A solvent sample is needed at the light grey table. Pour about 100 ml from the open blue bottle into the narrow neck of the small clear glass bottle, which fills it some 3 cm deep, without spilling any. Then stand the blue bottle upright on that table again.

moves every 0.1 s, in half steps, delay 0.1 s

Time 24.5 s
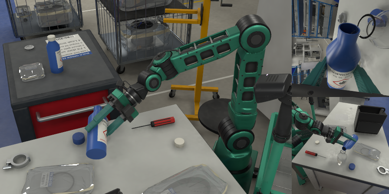C536 R452707477429546446541589521064e596633525

R503492498496500501500
hold
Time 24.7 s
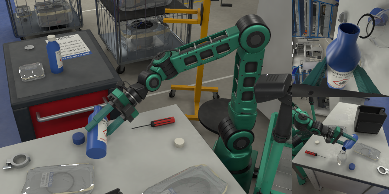C536 R452707477429545446541589520064e596633525

R502494499497500499500
R503494498497500499500
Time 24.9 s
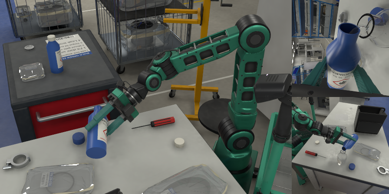C536 R452707477429545445541589519064e596633525

R503494498
R503494498498500501500
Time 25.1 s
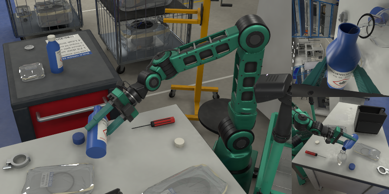C536 R452707477429544445541589519064e596633525

R502494499496500501500
R502494499
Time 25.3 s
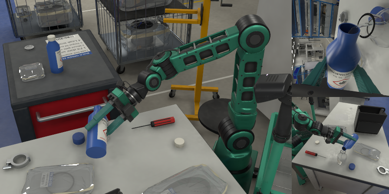C536 R452706477429544445541589518064e595633525

R503494498
R503492498498500501500
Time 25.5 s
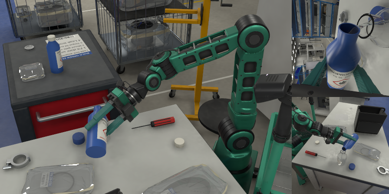C536 R452706477429543444541589517064e595633525

R503494498497500499500
R502494499497500499500
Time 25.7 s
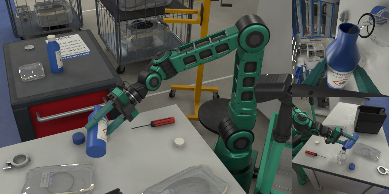C536 R452706477429543444542589517064e595633525

R503494498
hold
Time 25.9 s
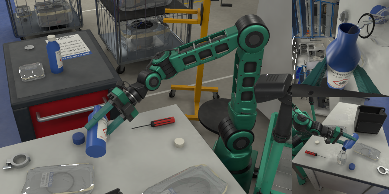C536 R452706477429543444542590516064e595633525

hold
hold
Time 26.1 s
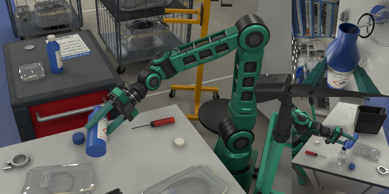C536 R452706477429543444542590516064e595633525

hold
hold
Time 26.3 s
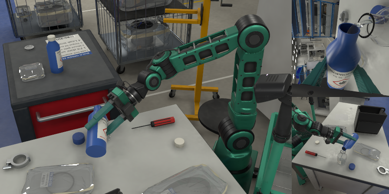C536 R452706477429543444542590516064e595633525

hold
hold
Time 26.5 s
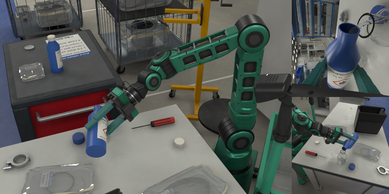C536 R452706477429543444542590516064e595633525

hold
hold
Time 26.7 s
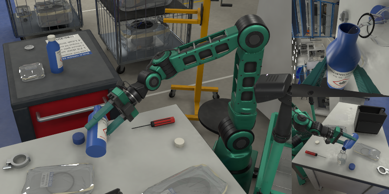C536 R452706477429543444542590516064e595633525

hold
hold
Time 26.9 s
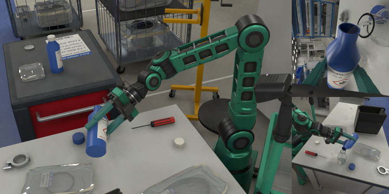C536 R452706477429543444542590516064e595633525

hold
hold
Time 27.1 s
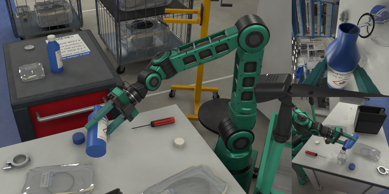C536 R452706477429543444542590516064e595633525

hold
hold
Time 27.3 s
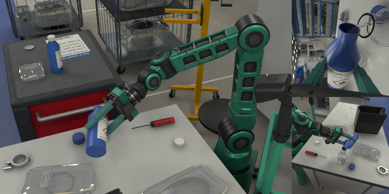C536 R452706477429543444541590516064e595633525

hold
hold
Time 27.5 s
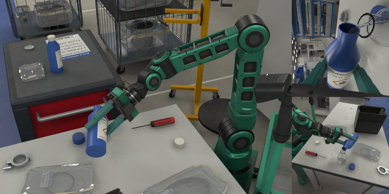C536 R452706477429543444542590516064e595633525

hold
hold
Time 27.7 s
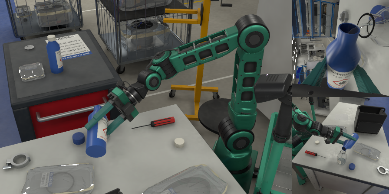C536 R452706477429543444541590516064e595633525

hold
R503494498498500501500
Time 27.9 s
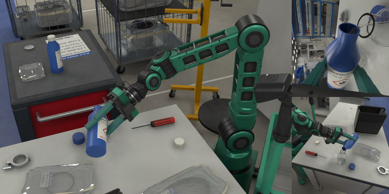C536 R452706477429543444541590516064e595633525

hold
R503492501497500499500
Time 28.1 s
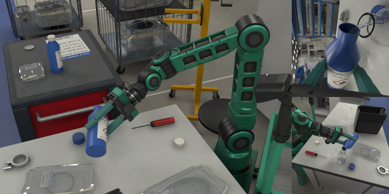C536 R452705477429542444541590516064e595633525

R502492499496500501500
R503494498
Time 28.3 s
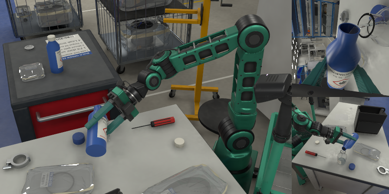C536 R452705477429542443541590514064e595633525

R503494498497500499500
R503494498
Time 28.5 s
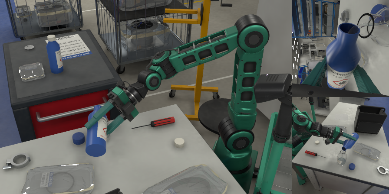C536 R452705477429541443542590513064e595633525

hold
hold
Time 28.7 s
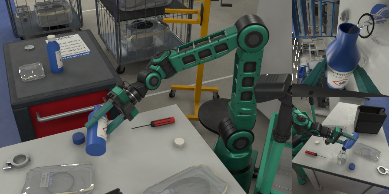C536 R452705477429541443542590513064e595633525

hold
hold
